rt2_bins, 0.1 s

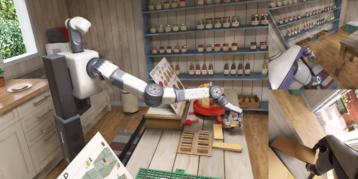R 480 -807 78, -15 -17 -97, 76 -65 0, 27, tips 15 17 124, 14 74 125, 7 43 67, -10 41 61, -21 40 55. L 520 316 212, 20 -46 -86, -97 -20 -12, 53, tips 15 -13 124, 24 -81 126, 7 -81 125, -10 -40 66, -21 -39 60. Base. Camera -622 -1339 744, 59 73 -34, 75 -66 -11

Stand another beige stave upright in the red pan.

0 131 131 142 138 119 128 224 128 128 128 128 128 128 128 128 128 128 128 128 128 128 128 128 128 128 128 128 128 114 128 128 128 128 128 128 128 128 128 128 128 128 128 128 128 128 128 128
